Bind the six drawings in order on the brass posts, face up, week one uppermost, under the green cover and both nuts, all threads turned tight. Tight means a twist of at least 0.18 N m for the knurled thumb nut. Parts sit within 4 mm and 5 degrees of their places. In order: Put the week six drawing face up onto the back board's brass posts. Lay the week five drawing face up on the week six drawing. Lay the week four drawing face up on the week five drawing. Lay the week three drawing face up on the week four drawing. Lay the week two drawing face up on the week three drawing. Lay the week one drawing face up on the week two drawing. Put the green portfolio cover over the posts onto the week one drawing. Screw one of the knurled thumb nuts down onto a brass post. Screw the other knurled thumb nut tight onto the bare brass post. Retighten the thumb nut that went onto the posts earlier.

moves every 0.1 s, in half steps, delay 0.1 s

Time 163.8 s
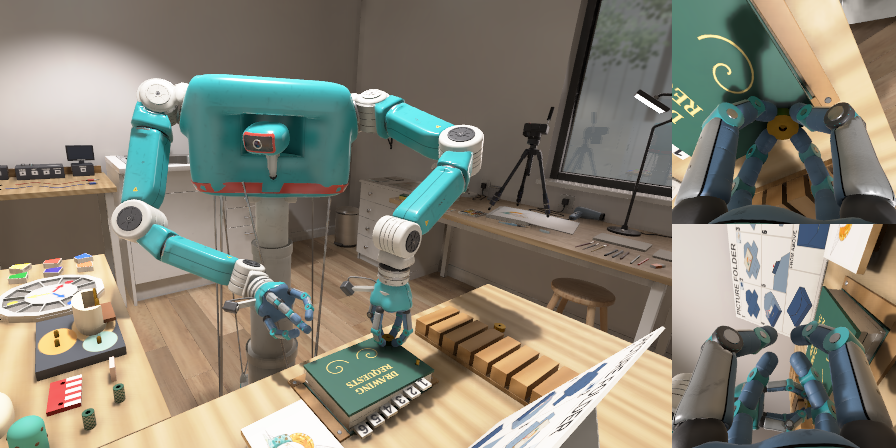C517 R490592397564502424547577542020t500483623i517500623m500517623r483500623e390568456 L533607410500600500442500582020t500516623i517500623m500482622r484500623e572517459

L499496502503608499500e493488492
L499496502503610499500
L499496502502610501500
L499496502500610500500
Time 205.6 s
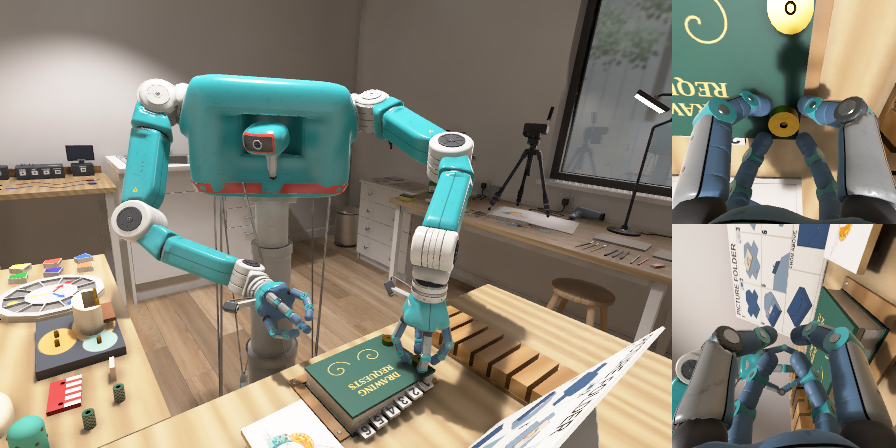C517 R490592397564502423547577542020t500483623i517500623m500517623r483500623e390568456 L546607394500600500488499599035t500525623i524500623m500476623r476500623e566522456

L499498502499384497500
L498496499500384500500
L499498502500384500500
L499496502498384499500e503498499
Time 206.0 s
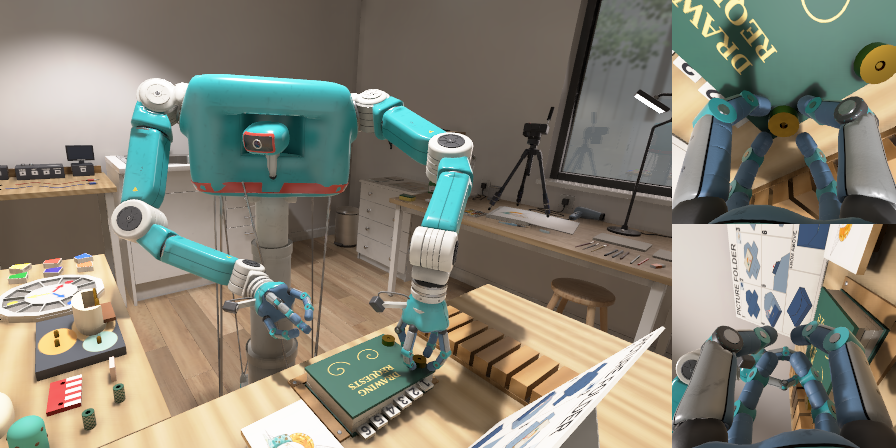C517 R490592397564502423547577542020t500483623i517500623m500517623r483500623e390568456 L546607394500600501422500562035t500525623i524500623m500476623r476500623e565522456

L499496502498384499500
L502496501498386499500
L501498503500386500500t500495500i496500500m500505500r504500500e500500500
L501498503500384500500t500494500i495500500r505500500
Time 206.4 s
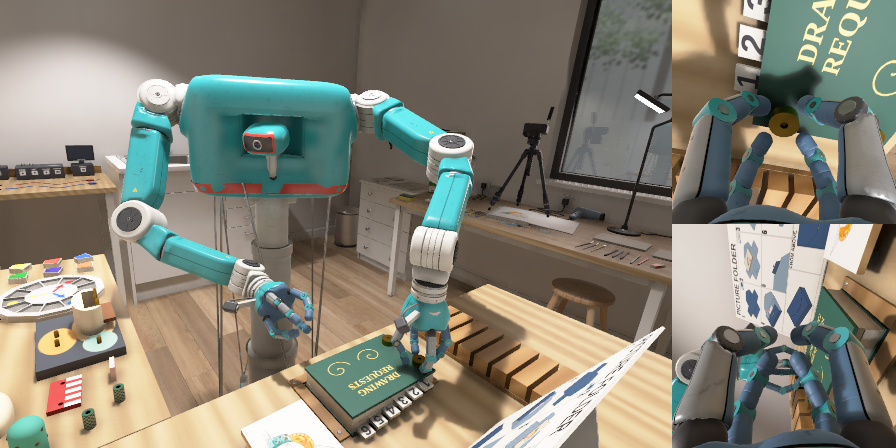C517 R490592397564502423547577542020t500483623i517500623m500517623r483500623e390568456 L546607394500600500402500480035t500525623i524500623m500476623r476500623e566522456

L499496502498392499500t500494500m500505500r505500500
L499496502500434500500t500494500i495500500m500506500r505500500
L500496500500476500500t500494500i495500500m500506500r505500500
Lt500499499i495500500m500506500r505500500
